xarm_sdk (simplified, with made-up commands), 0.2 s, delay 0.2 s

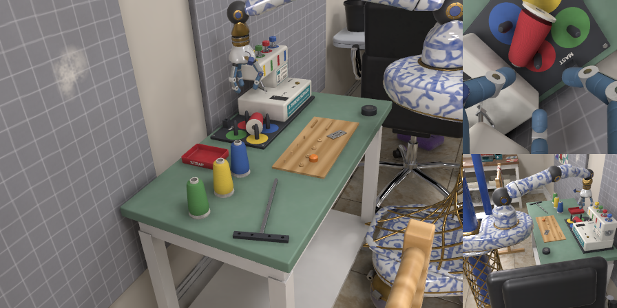R 662 229 914, 0 0 -100, 95 33 0, 53, tips 0 -36 147, 30 17 146, -30 17 146. Base. Camera -97 1457 1470, 49 -71 -50, -85 -52 -10
arm.set_servo_cartesian([661.6, 228.9, 913.6, -180.0, 0.0, 109.0])
arm.set_gripper_position(319)
arm.move_thumb(0.0, -35.9, 146.5)
arm.move_index(29.7, 16.8, 146.3)
arm.move_middle(-29.7, 16.8, 146.5)
base.move(0.0, 0.0, 0.0)

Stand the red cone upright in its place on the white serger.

arm.set_servo_cartesian([657.2, 238.0, 910.5, -180.1, -0.3, 92.9])
arm.set_gripper_position(648)
arm.move_thumb(0.0, -64.6, 146.7)
arm.move_index(55.2, 31.8, 146.5)
arm.move_middle(-55.2, 31.9, 146.7)
base.move(0.0, 0.1, 0.0)
